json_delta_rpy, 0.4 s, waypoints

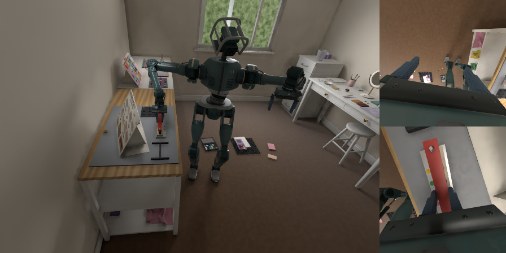R 299 -412 87, 16 4 -99, 24 -97 0, 27. L 478 327 400, 0 0 -100, 0 -100 0, 110. Base. Camera 1451 -95 906, -81 -6 -59, -13 99 7

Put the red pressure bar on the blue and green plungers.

{"right": {"position": {"x": 0.0, "y": 0.0, "z": -10.0}, "rotation": {"roll": 0.2, "pitch": -0.1, "yaw": -0.1}, "grip": 0.16}, "left": {"position": {"x": 0.3, "y": -0.3, "z": 0.4}}, "base": {"forward": 0.2, "left": 0.0, "turn_left": 0.0}}
